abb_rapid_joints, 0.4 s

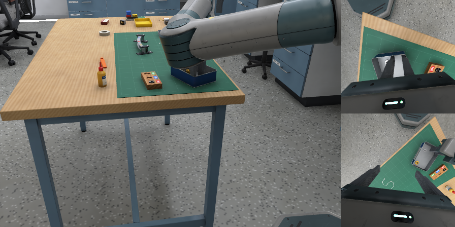R joints 96 20 -84 73 -87 99 -127, 713 -114 216, 0 0 -100, 0 100 0, 128. L joints 72 25 -76 95 74 -97 52, 617 96 30, 0 0 -100, 26 97 0, 25. Torso joints 711. Camera 24 980 469, 55 -68 -49, -77 -63 1
T_ROB_R: MoveAbsJ [96.0,20.5,-83.8,72.7,-87.3,99.5,-127.3], vmax, fine, tool0;
T_ROB_R: g_MoveTo 128.0;
T_ROB_L: MoveAbsJ [71.7,25.1,-75.6,95.4,74.0,-97.4,52.3], vmax, fine, tool0;
T_ROB_L: g_MoveTo 25.0;
Set_torso [710.8];

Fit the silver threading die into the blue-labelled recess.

T_ROB_L: MoveAbsJ [72.0,21.3,-75.9,93.3,73.5,-97.8,53.8], vmax, fine, tool0;
T_ROB_L: g_MoveTo 27.7;
